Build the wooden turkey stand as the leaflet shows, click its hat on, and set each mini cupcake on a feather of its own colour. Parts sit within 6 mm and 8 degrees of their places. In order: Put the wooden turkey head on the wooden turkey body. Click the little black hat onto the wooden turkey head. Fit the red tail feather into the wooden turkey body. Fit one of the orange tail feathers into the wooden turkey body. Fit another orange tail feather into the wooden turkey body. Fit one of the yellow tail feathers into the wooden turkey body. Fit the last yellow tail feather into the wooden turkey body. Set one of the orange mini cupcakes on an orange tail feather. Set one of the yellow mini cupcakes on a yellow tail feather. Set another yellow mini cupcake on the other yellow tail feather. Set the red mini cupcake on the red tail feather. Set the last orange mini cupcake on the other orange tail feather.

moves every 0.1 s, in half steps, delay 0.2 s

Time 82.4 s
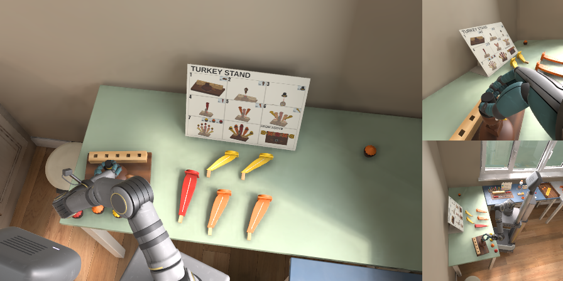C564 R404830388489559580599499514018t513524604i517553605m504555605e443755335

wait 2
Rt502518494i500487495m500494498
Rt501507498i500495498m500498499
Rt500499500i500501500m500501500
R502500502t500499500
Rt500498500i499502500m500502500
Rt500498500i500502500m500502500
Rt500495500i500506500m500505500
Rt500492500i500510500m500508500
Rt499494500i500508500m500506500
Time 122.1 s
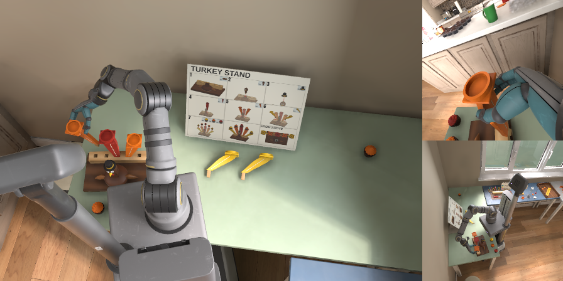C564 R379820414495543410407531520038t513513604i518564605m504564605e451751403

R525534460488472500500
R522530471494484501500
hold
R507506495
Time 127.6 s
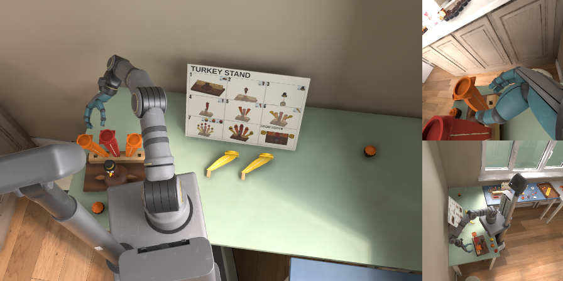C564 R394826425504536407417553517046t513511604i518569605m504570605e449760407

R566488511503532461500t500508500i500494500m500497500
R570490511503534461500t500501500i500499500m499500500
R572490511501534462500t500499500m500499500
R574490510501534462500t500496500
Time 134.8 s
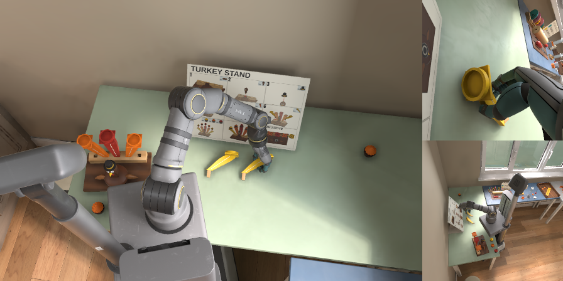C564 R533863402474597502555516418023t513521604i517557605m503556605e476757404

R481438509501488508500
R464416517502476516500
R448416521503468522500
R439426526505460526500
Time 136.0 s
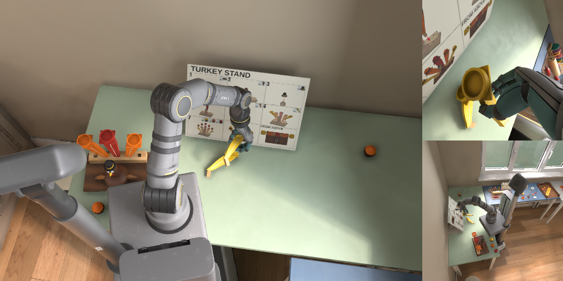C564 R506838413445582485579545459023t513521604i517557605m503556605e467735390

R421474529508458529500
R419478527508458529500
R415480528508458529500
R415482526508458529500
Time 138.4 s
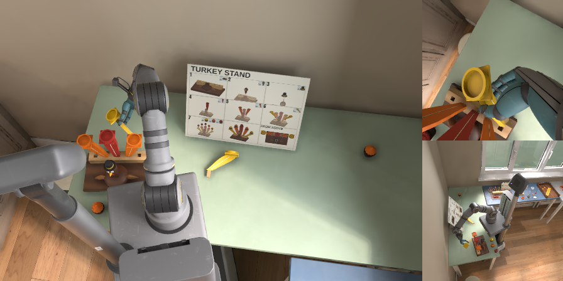C564 R402839432460541418486585550023t513521604i517557605m503556605e451746400

R391502488503454520500
R401496481498454518500
R410492474494454519500
R421486466492454517500
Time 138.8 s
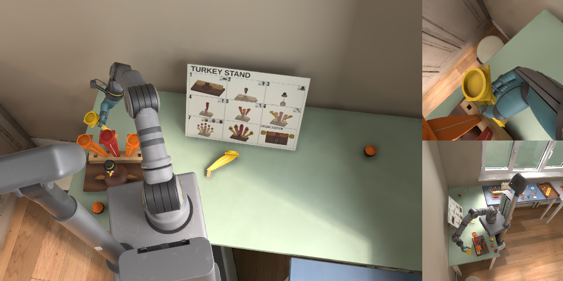C564 R386840431476539411467583545023t513521604i517557605m503556605e442757404

R430482459488454518500
R439476454486454516500
R449476448484454514500
R456480441484454514500
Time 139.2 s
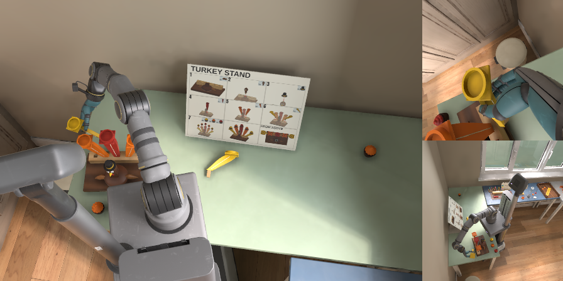C564 R375837424497533405449581530023t513521604i517557605m503556605e434767405

R467488434484454514500
R485506431485462512500
R501520435489470510500
R510522454
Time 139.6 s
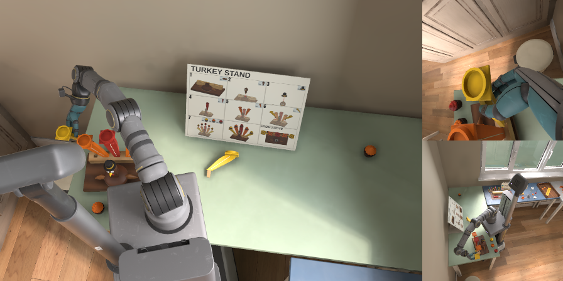C564 R369835413521524405437578506023t513521604i517557605m503556605e427775403

hold
hold
hold
hold
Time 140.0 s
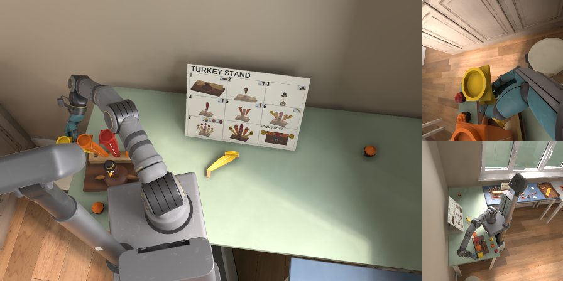C564 R370838409525523406436577501023t513521604i517557605m503556605e426774403

hold
R504502499498500502500
R506504499499500504500
R508508499
R508508501
R506508501
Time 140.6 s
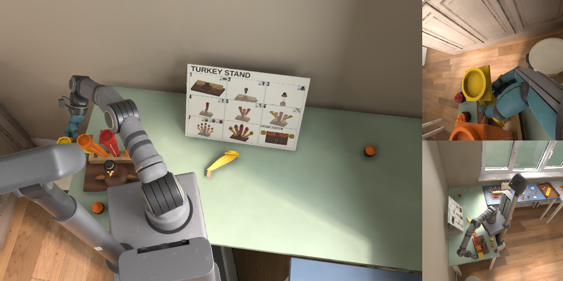C564 R371838408525523406435576501023t513521604i517557605m503556605e427774403

R504506501
R504506499
R502504500
R502504500
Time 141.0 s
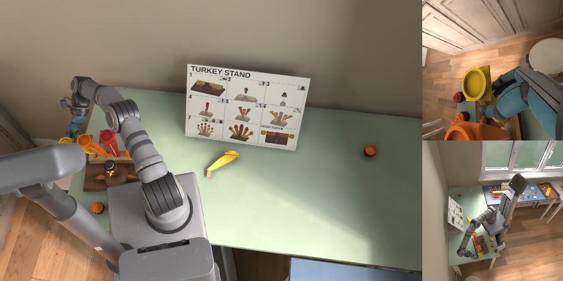C564 R371840409525523406435576501023t513521604i517557605m503556605e427775403

R502504500
R502504500
R502504500
R502506502
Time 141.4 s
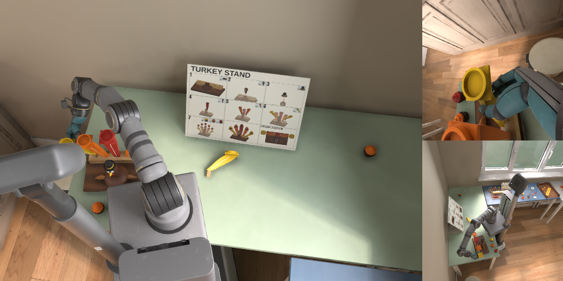C564 R371841408525523406435576501023t513521604i517557605m503556605e427775403

R502510502
R502512500
R502512500
R502512500
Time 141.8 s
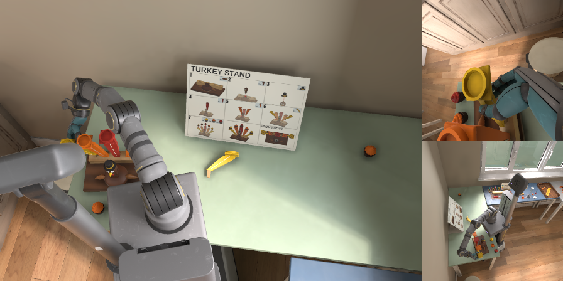C564 R372842409525523406435576501023t513521604i517557605m503556605e427777403

R502512500
R502512500
R502514500
R502514500
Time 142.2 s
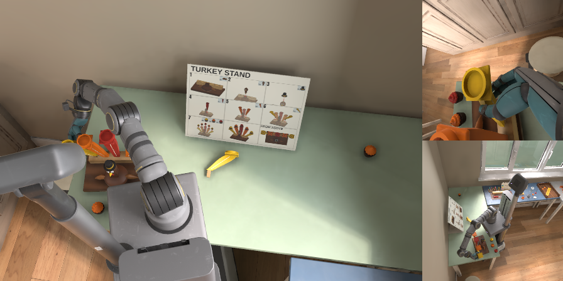C564 R372845409525523406435576501023t513521604i517557605m503556605e427778403

R502512500
R502508500
hold
hold
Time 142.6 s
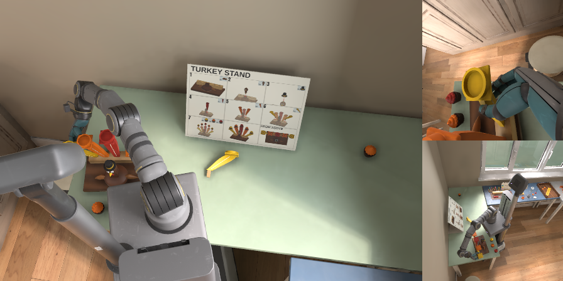C564 R372847408525523406435576501023t513521604i517557605m503556605e426780403

hold
Rt500508498i500495499m500497499
Rt499500500i499500500m500500501
Rt500499500i500501500m500501500
Rt500499500i500502500m500502500
Rt500498500i500502500m500503500
Rt500498500i500503500m500503500
Rt500494500i500506500m500507500
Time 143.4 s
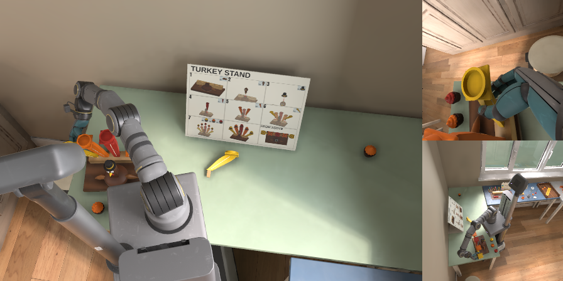C564 R372847408525523406435576501027t513519605i517559605m503558605e426780403

Rt500495500
hold
hold
hold
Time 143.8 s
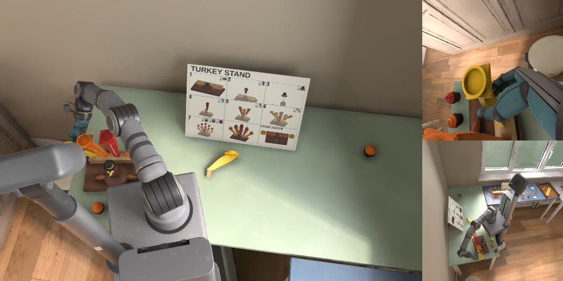C564 R372847408525523406435576501039t513513605i517565605m503565605e426780403

hold
R500496512
R496492531
R509486555508504499500
R536482574518512496500
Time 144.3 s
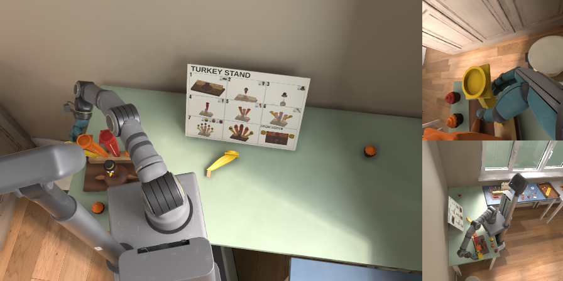C564 R371846410525523406435576501039t513513605i517565605m503565605e426782403

R561482579523522491500t500497500i500503500m500503500
R569486565522530485500
R565492548520536481500t500498500
R559496530515538478500
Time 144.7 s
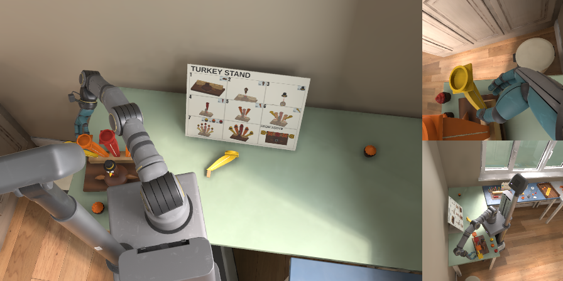C564 R378844422517531407438577515043t513512605i517567605m503567606e430778405

R553498521511540476500
R548500514509540477500
R546500510507542477500
R543500508507542477500
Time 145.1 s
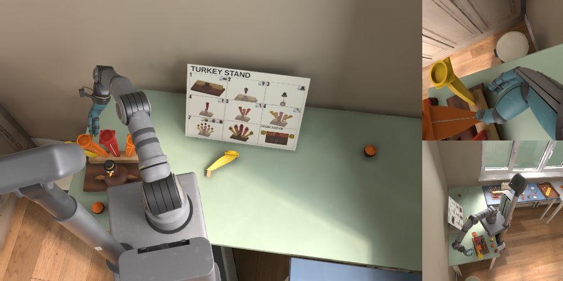C564 R386844426501537407454583533044t513511605i517568605m503568605e437765406

R543500508507542477500
R541500507507540475500
R539500505505540475500
R539500503505540475500
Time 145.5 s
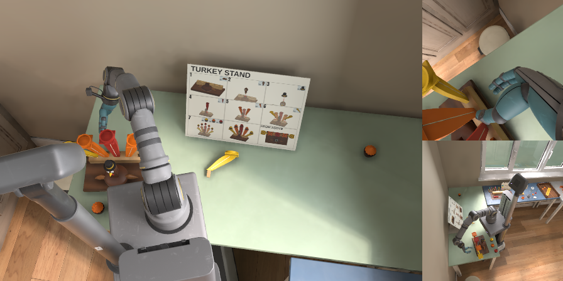C564 R393845427482542411477586545044t513511605i517568605m503568605e441756403

R539502503505540477500
R538502501505540477500
R531500502504534481500
R520500501
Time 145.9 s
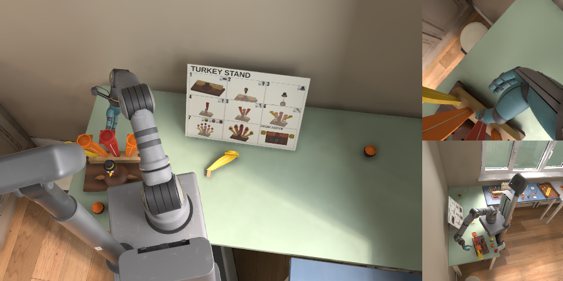C564 R399845428469548418500586550044t513511605i517568605m503568605e442749400

hold
hold
hold
B499499499
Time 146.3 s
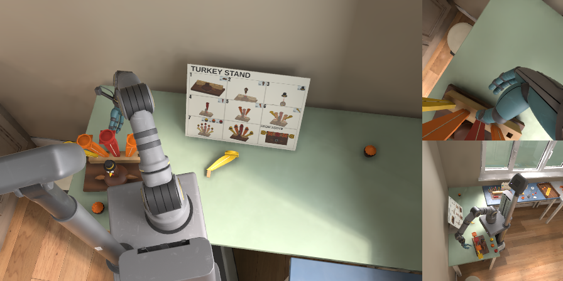C564 R400845428465549420506586551044t513511605i517568605m503568605e442747399

B494494491
B484486477
B472476461
B461467448
R503496496 B455462439
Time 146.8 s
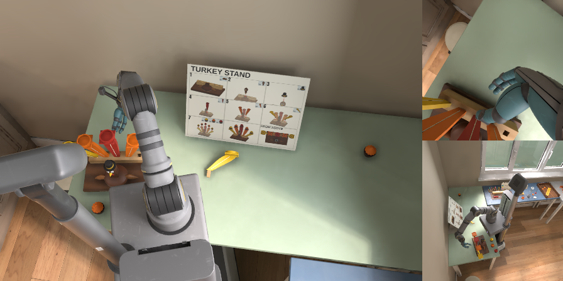C564 R412846427461549422509586550044t513511605i517568605m503568605e452747395

B454462437
B457465441
B464470450
B474477463
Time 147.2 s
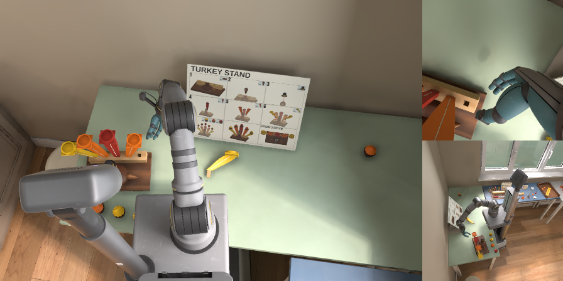C564 R448845418448549430517586548044t513511605i517568605m503568605e481747380

B486488479
hold
hold
hold
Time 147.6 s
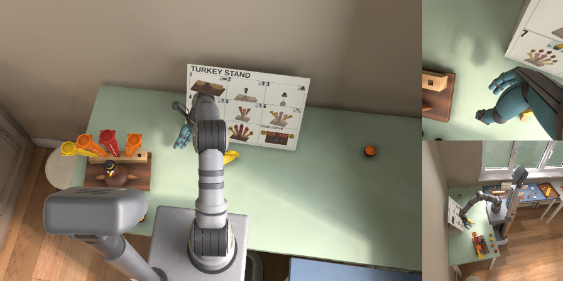C564 R462845412443549435521586547044t513511605i517568605m503568605e492747372

hold
R504498499500502498500
R508500501497512492500
R515502504494524485500
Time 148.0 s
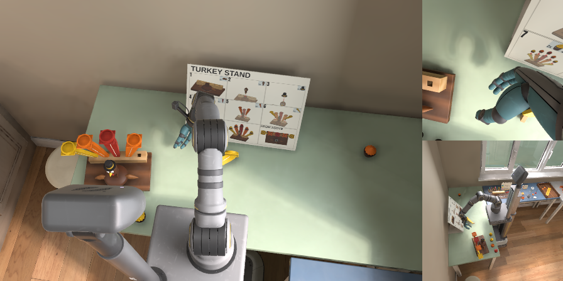C564 R461845413443549434521586547044t513511605i517568605m503568605e492747372

R519504504491534477500
R523504505490538473500
R523506503488540471500
R523504503488542471500
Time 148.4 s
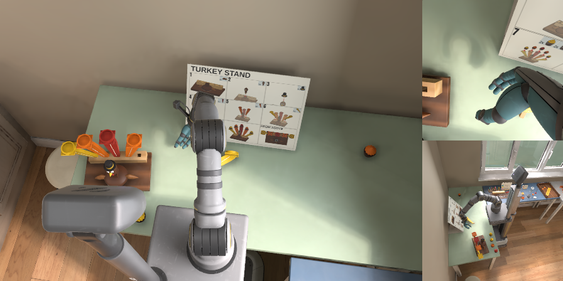C564 R463846414439553442537585538044t513511605i517568605m503568605e489746371

R522506501490542471500
R522504499490542471500
R522506497492542473500
R522506495492542473500
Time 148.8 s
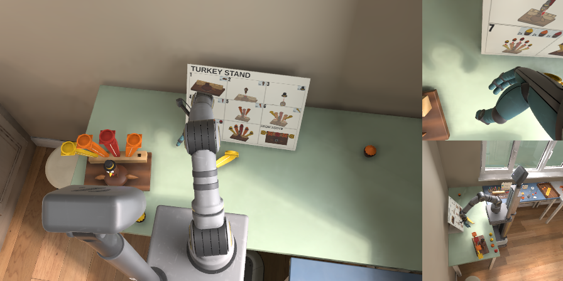C564 R466847414435560453557579522044t513511605i517568605m503568605e485745370

R519506493492542473500
R519506491494544471500
R521506489494544473500
R522506487496544472500
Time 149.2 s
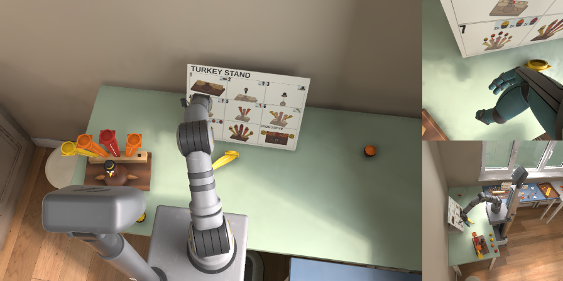C564 R469849414435567464570571506044t513511605i517568605m503568605e481744369

R524504487496542472500
R526502486496542472500
R528502486496542472500
R533500488498544472500
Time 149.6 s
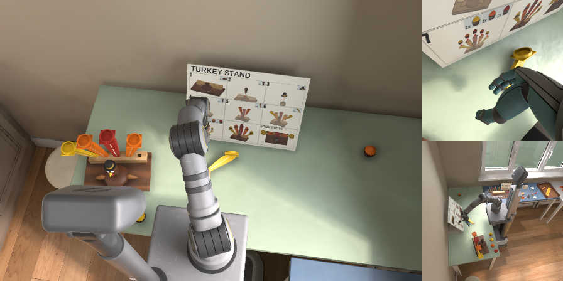C564 R473850412439576478579559486044t513511605i517568605m503568605e477743367

R537496487498544472500
R541494486500544472500
R542490484500544472500
R546488484500544472500
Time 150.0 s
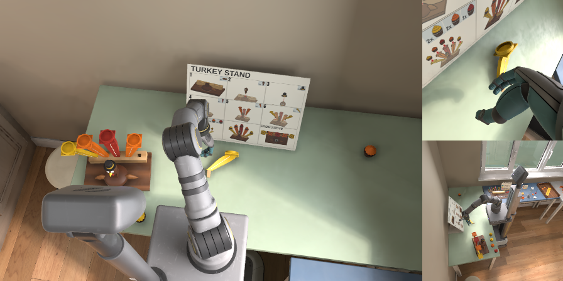C564 R478850411448585491581546465044t513511605i517568605m503568605e473742366

R548484481500542472500
R550482481500542472500
R552480479502542471500
R553478477502542471500
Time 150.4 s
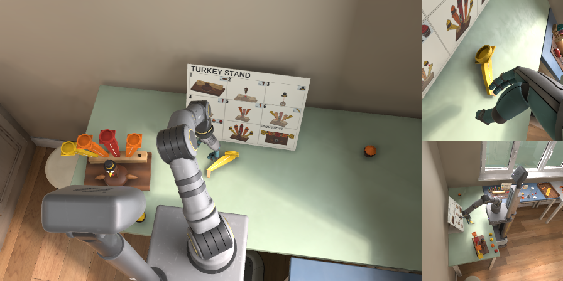C564 R486848408461592503577534445044t513511605i517568605m503568605e471741364

R555482474502542469500
R553490477502542471500
R546516482502536473500
R535538489501530480500
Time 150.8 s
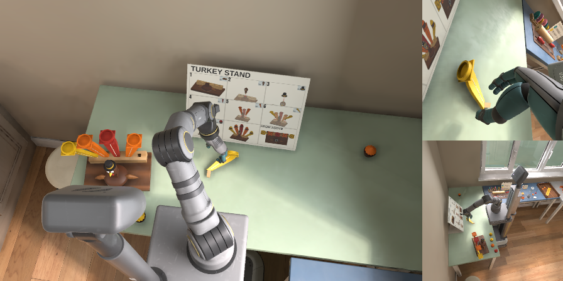C564 R495845405479597511566523429044t513511605i517568605m503568605e468740362

R522540495500518486500
hold
hold
hold
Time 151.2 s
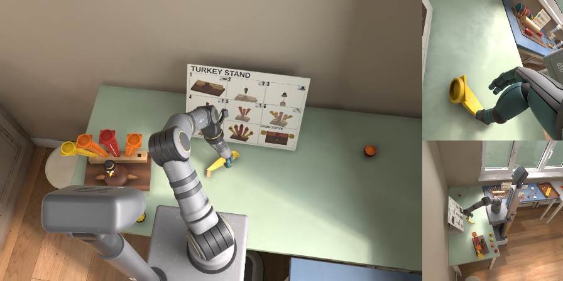C564 R501850403492599514556516419044t513511605i517568605m503568605e466745365

R502500500
hold
R502514502
R503540506502502500500
R501562510t500502500i500499500m500499500
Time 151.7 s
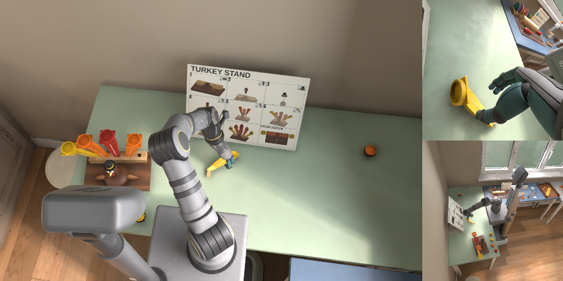C564 R501851403492599514556516419044t513511605i517568605m503568605e466746365

R500570512t500508499i500496499m500497499
R499558508500502500500t500502500i500499500m500499500
Rt500507499i500496499m500497499
Rt500498500i501500500m500499500
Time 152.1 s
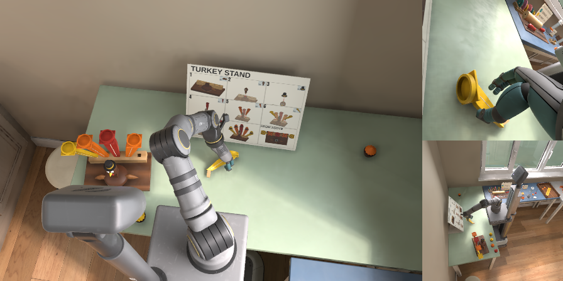C564 R501862405493599515555516418038t513515604i517566605m503566605e466753370

hold
R502500500t500503501i500496501m500496501
Rt500504500
Rm500495500
Rt500505500i500495500m500494500
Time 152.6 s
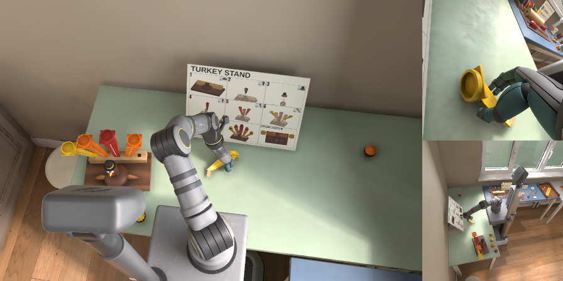C564 R501863405493599515555516418035t513516604i518563605m503564605e466754370

Ri500494500m500494500
Ri500494500m500495500
Rt500500499i500498500m500499500
Rt500507499i500496499m500498499
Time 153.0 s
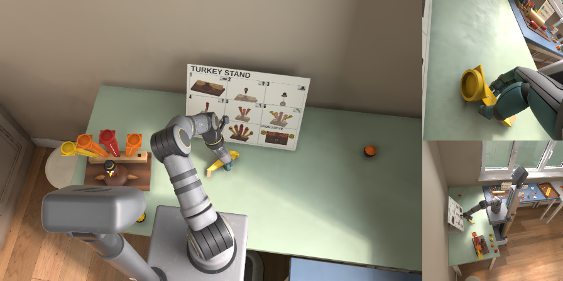C564 R501863405493599515555516418025t513520605i518558606m503557606e466754370

Rt501513497i500493498m500497499
Rt502517496i500490497m500496498
Rm500495498
Rt502516496i499489497m500494498
